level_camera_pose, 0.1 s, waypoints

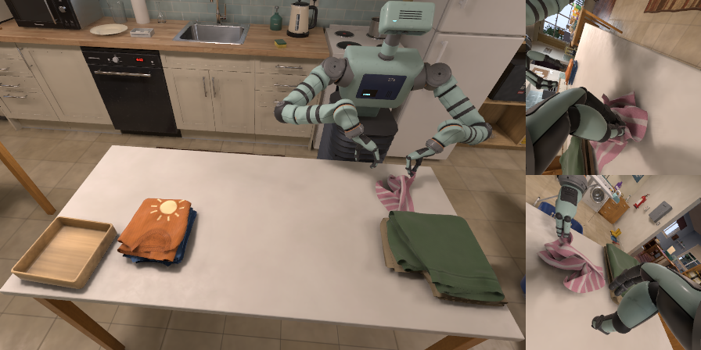R 393 649 751, 10 99 -9, 75 -14 -65, 45, tips 13 11 105, 17 69 105, 3 68 105. L 612 737 787, -1 94 -34, 100 0 -1, 0, tips 11 -36 104, 18 -39 104, 3 -37 105. Base. Camera 1610, 2 70 72, 100 -2 0
R598662438510599491575486435045t500500500i500500500m500500500 L653684447499594466600500499000t500500500i500500500m500500500 B500500500

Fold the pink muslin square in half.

R598662438511599491576486436045m500501500 L648672445499594466600500499001t507466479i497522487m501510493
